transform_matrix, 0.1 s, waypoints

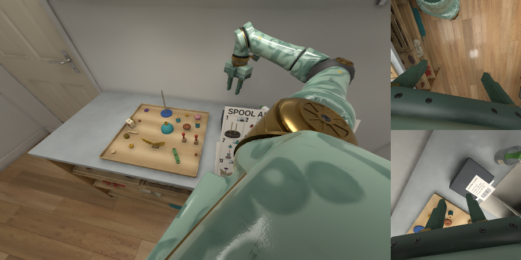R 288 -632 210, -1 -1 -100, -96 29 1, 41. L 349 264 326, 0 0 -100, 0 100 0, 110. Base. Head -55 48. Camera 113 -65 547, 38 -55 -74, -82 -57 0
right matrix: -0.289 -0.957 -0.009 0.288 -0.957 0.289 -0.007 -0.632 0.010 0.007 -1.000 0.210; gripper: 0.041
left matrix: -1.000 0.000 -0.001 0.349 0.000 1.000 0.001 0.264 0.001 0.001 -1.000 0.326; gripper: 0.110
base: 0.000 0.000 0.000
head: -0.959 0.839

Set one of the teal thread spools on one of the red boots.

right matrix: -0.355 -0.935 -0.010 0.333 -0.935 0.355 -0.007 -0.590 0.010 0.007 -1.000 0.183
left matrix: -1.000 -0.001 0.001 0.349 -0.001 1.000 -0.001 0.264 -0.001 -0.001 -1.000 0.326
head: -0.954 0.838
